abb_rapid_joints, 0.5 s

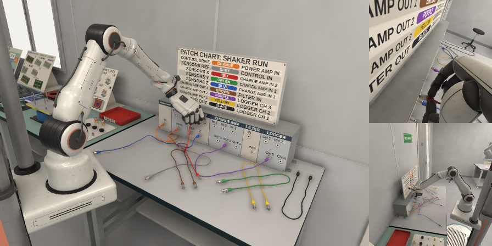R joints -26 31 96 -71 63 119, 710 143 117, 30 7 -95, 32 -95 3, 0, tips 22 54 154, 27 81 157, 9 64 89, -14 61 79, -31 59 72. Torso joints 501. Base. Camera -87 -875 705, 53 74 -41, 82 -58 3
MoveAbsJ [-25.5,31.1,96.5,-70.7,63.4,118.7], vmax, fine, tool0;
g_MoveTo 0.0;
Set_thumb [22.0,54.2,153.6];
Set_index [27.3,80.9,156.9];
Set_middle [9.4,64.2,89.1];
Set_ring [-14.1,61.4,79.4];
Set_little [-31.2,59.0,71.9];
Set_torso [501.4];
Set_base [0.0,0.0,0.0];

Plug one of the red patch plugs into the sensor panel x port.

MoveAbsJ [-25.5,32.6,93.7,-70.4,63.9,117.4], vmax, fine, tool0;
Set_thumb [28.5,73.2,143.3];
Set_index [29.8,60.5,144.4];
Set_middle [9.4,64.2,89.0];
Set_ring [-14.3,61.8,79.1];
Set_little [-30.6,59.0,72.0];
Set_base [0.2,0.0,0.0];
